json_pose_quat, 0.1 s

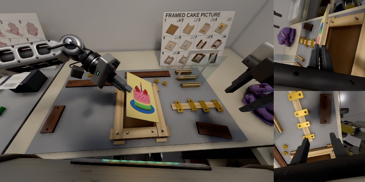R 254 -263 203, 1 0 -100, -100 -9 -1, 48. L 310 43 152, -35 -78 -51, -6 56 -82, 4. Base. Head 2 53. Camera 114 3 407, 60 2 -80, 4 -100 0
{"right": {"position": [0.254, -0.263, 0.203], "rotation": [0.004, -0.737, 0.676, -0.001], "gripper": 0.048}, "left": {"position": [0.310, 0.043, 0.152], "rotation": [0.171, -0.059, -0.868, 0.463], "gripper": 0.004}, "base": [0.000, 0.000, 0.000], "head": [0.036, 0.925]}

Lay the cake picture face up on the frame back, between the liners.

{"left": {"position": [0.310, 0.044, 0.126], "rotation": [0.170, -0.061, -0.868, 0.463], "gripper": 0.000}, "head": [0.035, 0.923]}
